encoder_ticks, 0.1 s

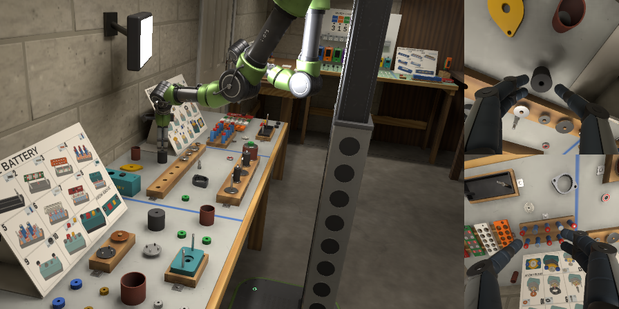R joints 24 -9 119 -37 -92 -119, 364 -421 209, 0 0 -100, 5 100 0, 60, tips 0 -39 145, 12 38 147, -12 38 147. L joints -22 21 58 34 -55 121, 574 -35 72, 0 0 -100, 38 -92 0, 41, tips 0 29 146, 12 -28 147, -12 -29 147. Torso joints 836. Base. Camera -20 1389 648, 20 -91 -36, -97 -24 8
2326,1942,3404,1632,1002,697,60,0,-39,145,12,38,147,-12,38,147,1796,2292,2713,2438,1426,3422,41,0,29,146,12,-28,147,-12,-29,147,836,0,0,2048

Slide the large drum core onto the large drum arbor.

2326,1942,3404,1632,1002,697,60,0,-39,146,12,38,147,-12,38,147,1797,2311,2634,2468,1475,3376,31,0,25,146,12,-22,147,-12,-23,147,836,0,0,2048
